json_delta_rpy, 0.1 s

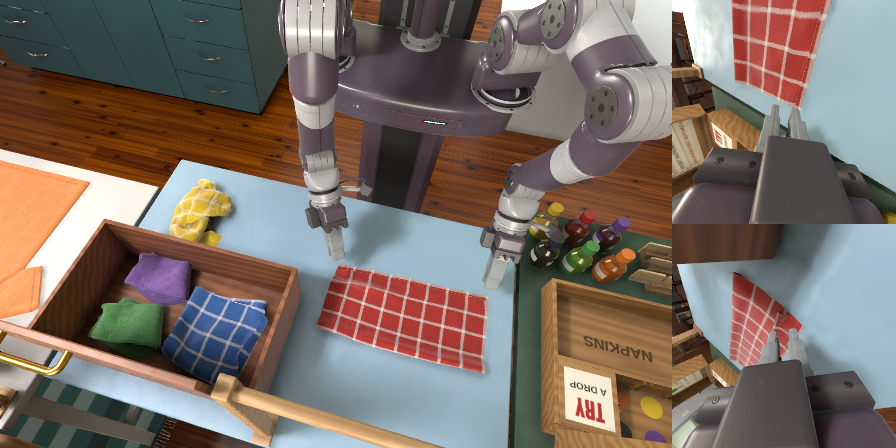R 382 -70 866, 44 30 -84, -66 -53 -54, 16. L 359 267 867, 56 1 -83, -83 0 -56, 16. Base. Camera 810 39 1657, -53 -14 -84, -27 96 1

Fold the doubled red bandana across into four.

{"right": {"position": {"x": -1.0, "y": -4.4, "z": 3.3}, "rotation": {"roll": -0.9, "pitch": 0.0, "yaw": 0.2}, "grip": 0.59}, "left": {"position": {"x": 2.4, "y": -5.2, "z": 1.6}, "rotation": {"roll": -1.2, "pitch": 0.9, "yaw": 1.3}, "grip": 0.42}}
